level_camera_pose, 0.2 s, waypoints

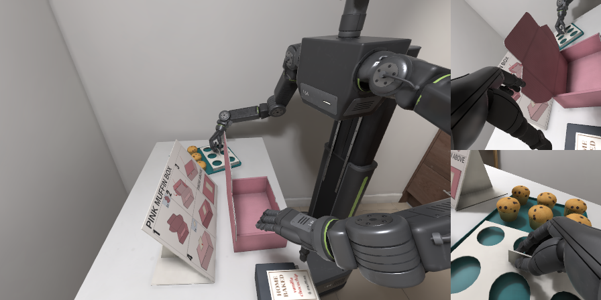R -68 617 969, 21 83 -52, -92 0 -38, 0, tips 12 32 105, 20 44 105, 6 45 106, -8 34 56, -18 33 50. L 109 396 268, -17 97 20, 62 26 -74, 81, tips 13 10 103, 18 -89 104, 3 -90 105, -11 -90 102, -24 -88 86. Base. Camera 661, -2 54 84, 100 4 0
R483654492521583448408500462000t500500500i500500500m500500500r500500500l500500500 L527599317483597520562526426081t500500500i500500500m500500500r500500500l500500500 B500500500

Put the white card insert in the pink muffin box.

Rt501511496i498496498m499496497r500500498l501500498 Lr501500500
